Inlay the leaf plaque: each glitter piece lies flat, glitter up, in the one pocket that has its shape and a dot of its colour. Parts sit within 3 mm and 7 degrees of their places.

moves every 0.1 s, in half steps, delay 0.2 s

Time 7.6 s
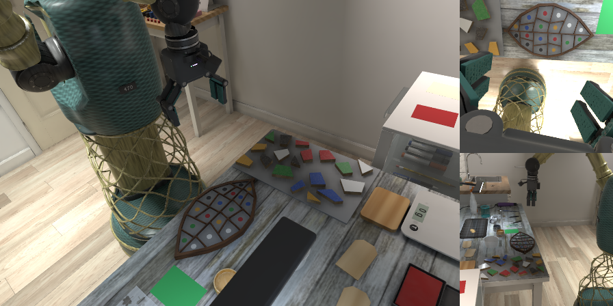C540 R473589396500600500420500441112e368474411

hold
B500500504
B500500514
B500500528
R503500503 B500500542
B500500553
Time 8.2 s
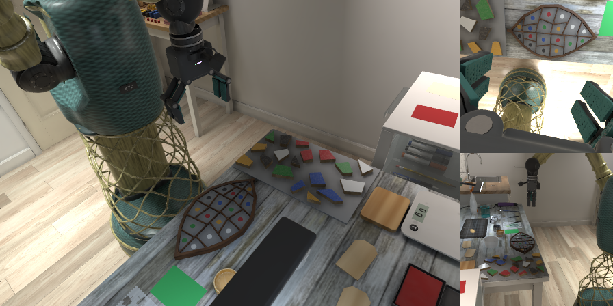C540 R478589401500600500422500437112e373474411

R503500503 B500500562
B500500569
R503500501 B500500573
B500500575
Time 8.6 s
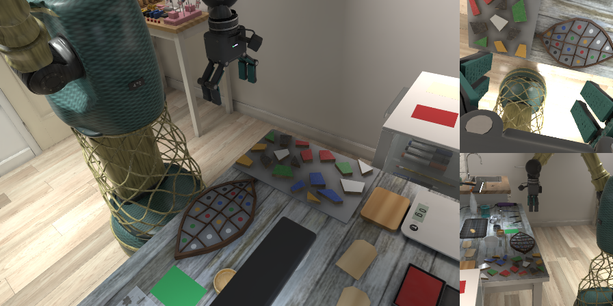C540 R498589422500600500435500424112e393474413

B500500573
B500500568
B500500560
B500500549
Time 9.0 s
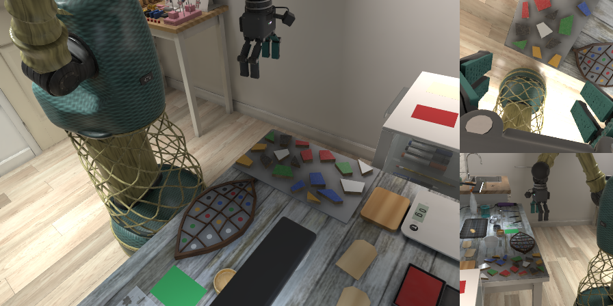C540 R517589451500600500453499412112e416474420

B500500538
R497500499 B500500524
R497500497
hold
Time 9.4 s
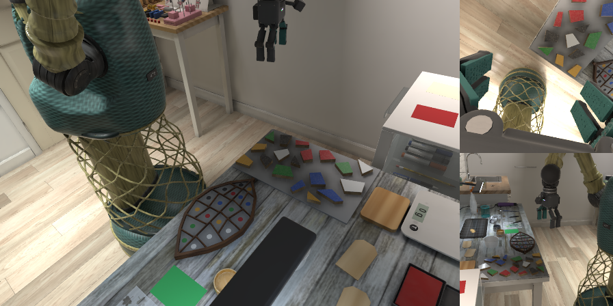C540 R524589468500600499463499407112e427474425

R499498496
hold
hold
hold
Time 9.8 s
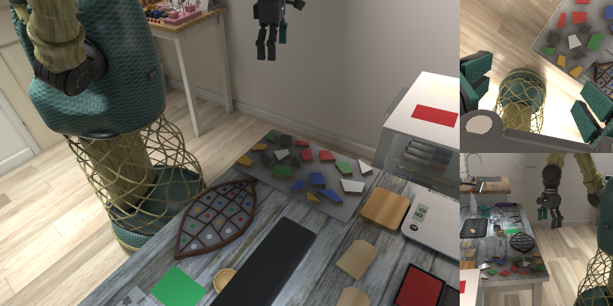C540 R523589468500600500464500407112e427474425

hold
R497510497500498500460
R493526492500496500460
R489548480500492500460
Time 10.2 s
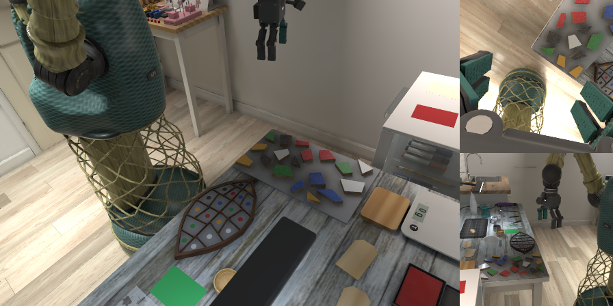C540 R523590467500600500464500407112e427474425

R484570471500488500460
R477594463500486500465e525526467
R474608458500484500500e530532463
R472614454500482500500e533536466
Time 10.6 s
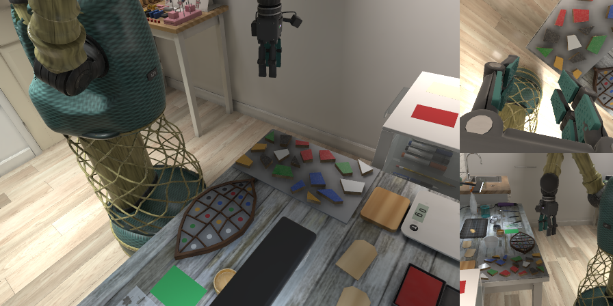C540 R521602463500600500470500405054e430476422

R473612456500482500500e536536469
R473612456499482498500e539538472
R471612457499482498500e541540478
R475598462500484500500e539538483
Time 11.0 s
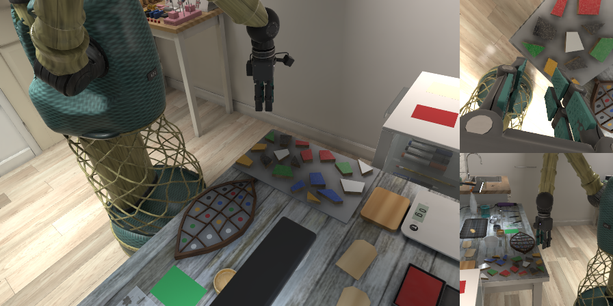C540 R514629452500600500485500401038e439486412

R479578469500486500500e532532489
R485554480e523522494
R492534488497496499500e515514499
R496514495e507506502
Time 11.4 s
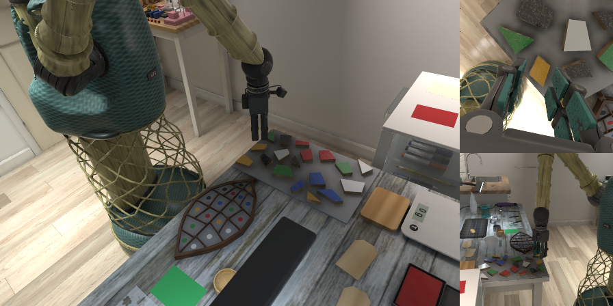C540 R509647445500600501495501400038e446494409

R497502499500498500500e503500501
R500498500e501498502
Re501500502
hold
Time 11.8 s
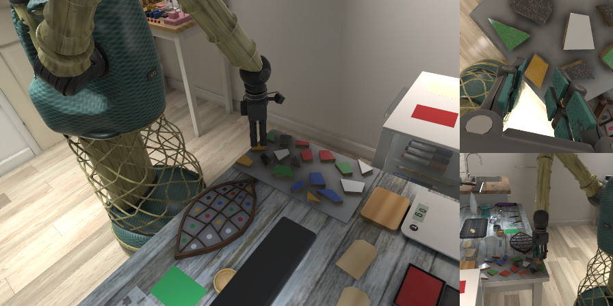C540 R509649444500600500496500400038e447494409

hold
R501510502
R503522501
R503526501
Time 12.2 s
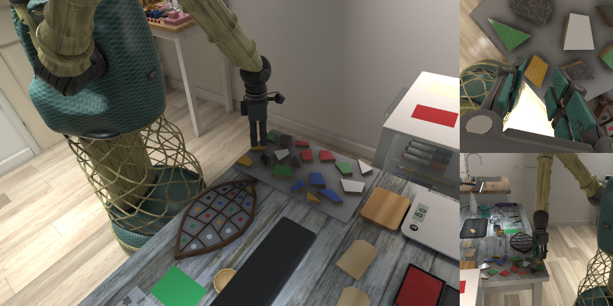C540 R509650444500600500496500400038e448495410

R503522501
R501518502
R501514502
R501510502500498500500
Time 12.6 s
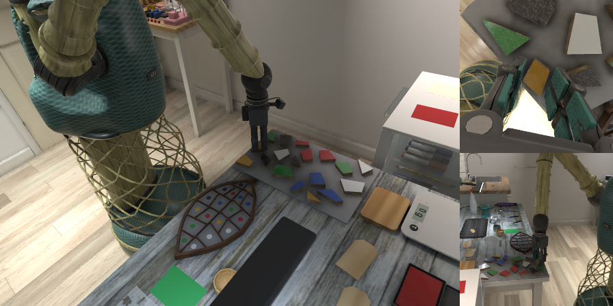C540 R509655444500600500496500400039e451497411

hold
hold
R500500500500500500489
R500500500
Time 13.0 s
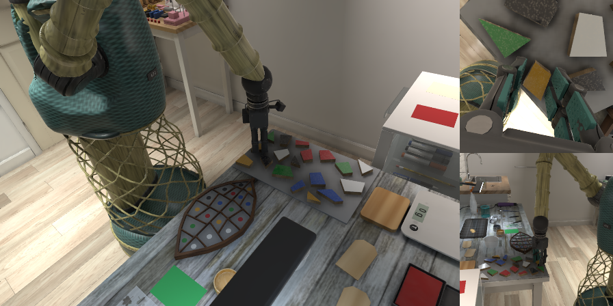C540 R510656445500600501497501400039e453498412

hold
R498500501500500500493
R498498501
R500490500
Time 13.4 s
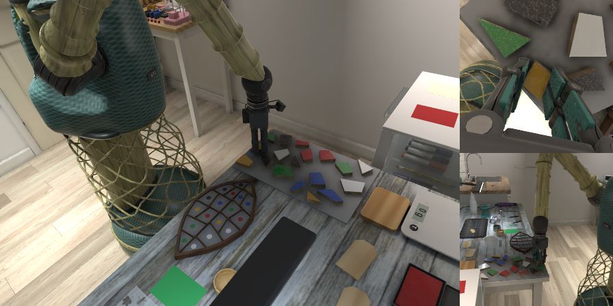C540 R510656445500600501497501400031e453498411

R500482500e487492494
R501474502e482488491
R501472502e480488492
R500482500e487492494
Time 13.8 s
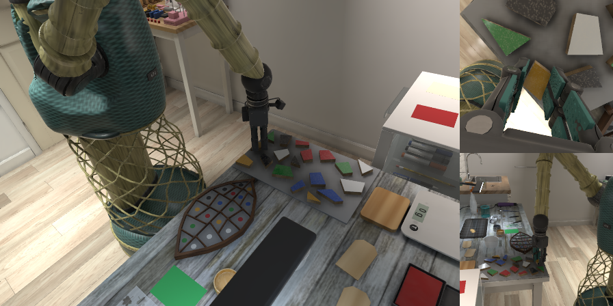C540 R510653445500600501497501400031e450496410

Re495498497
hold
hold
R500498500
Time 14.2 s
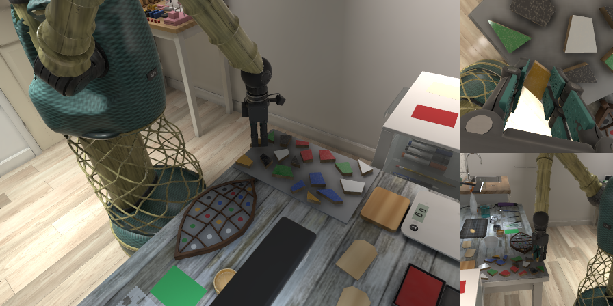C540 R510651445500600501497501400031e449496410

hold
R498494494500498500500
R492486484500494500500
R482482466500484500500e467496458
R471486442500474500500e454502435
R461494418500466500500e439510417
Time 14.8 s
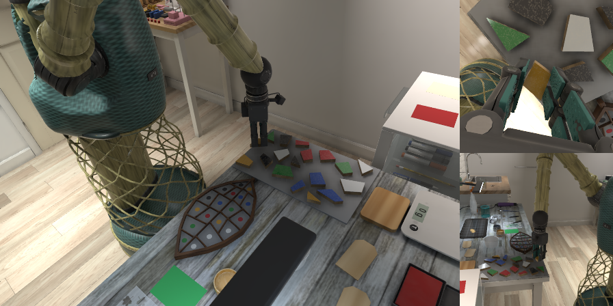C540 R508649442500600501501501400031e445495405

R452498398498458501500e426518402
R449498388498452501500e413524396
R446500385498450501500e406530398
R444502386498450501500e399534405
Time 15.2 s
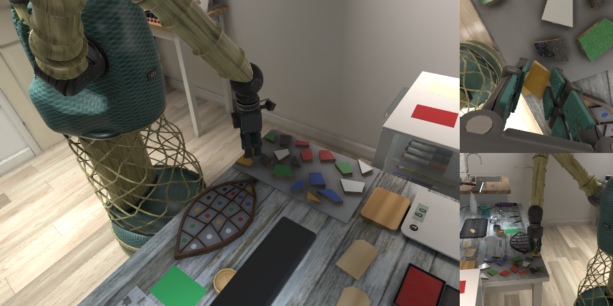C540 R500647423500600501529500404031e428498384

R446500387498450501500e397536412
R446500387499450503500e394540419
R446500385499450503500e392544428
R451504394498454501500e400544440
